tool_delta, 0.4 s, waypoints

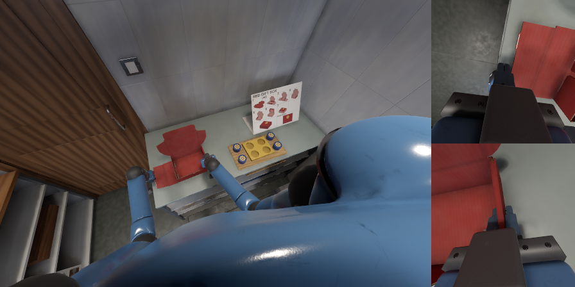R -70 874 448, -25 76 60, 92 0 39, 14. L -397 863 291, -9 98 20, 92 0 39, 0. Base. Camera 898, 0 84 54, 100 0 0

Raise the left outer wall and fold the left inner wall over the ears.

R489504517500503500496 L506502505500499500505 B500500500
